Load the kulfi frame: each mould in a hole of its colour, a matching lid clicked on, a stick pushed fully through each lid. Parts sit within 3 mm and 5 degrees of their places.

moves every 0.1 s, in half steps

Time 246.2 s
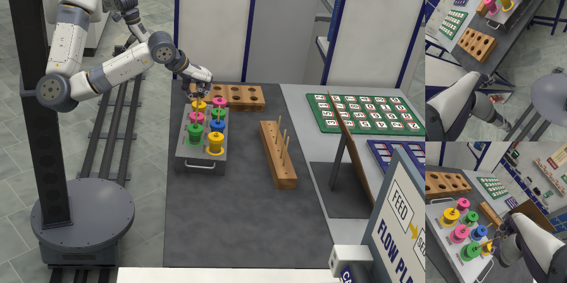C534 R503679570510599500591490539000t518538606i519554608m507545562r490544555l478542551e404667545 L439702687472596510409471528096t515512623i521394624m504394625r487393622l472396602e386671756

R500576500
R500570500
R500560500e482514524
R501544498e489512520
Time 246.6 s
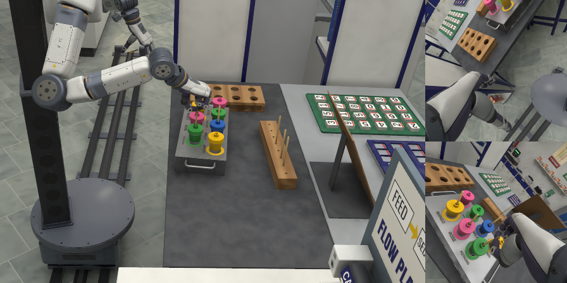C534 R503691570510599500591490539000t518538606i519554608m507545562r490544555l478542551e400670549 L439702687472596510409471528096t515512623i521394624m504394625r487393622l472396602e386671756

R500532500
hold
hold
hold
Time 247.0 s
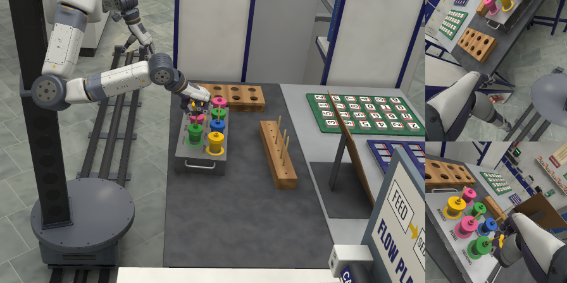C534 R503694570511599500591490539000t518538606i519554608m507545562r490544555l478542551e399671551 L439702687472596510409471528096t515512623i521394624m504394625r487393622l472396602e386671756

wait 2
Rt502515490i503484489
Rt500501500i500499500
Rt500498500i500502500
Rt500496500i499504500
Rt500492501i499509500m500499503r500499502l500499501
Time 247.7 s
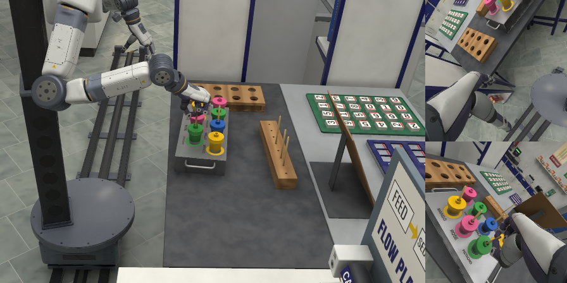C534 R503695570510599500591491539000t518536606i519555608m507545562r490544555l478542551e399671551 L439703687472596510409471528096t515512623i521394624m504394625r487393622l472396602e386671756

Rt500491501i499509499m500499506r500496504l500500503
R500500500t500496501i499506500r500498504l500499503
Rt500501500i500501500m500500506r500498507l501498506
R502492499t500502500m499500506
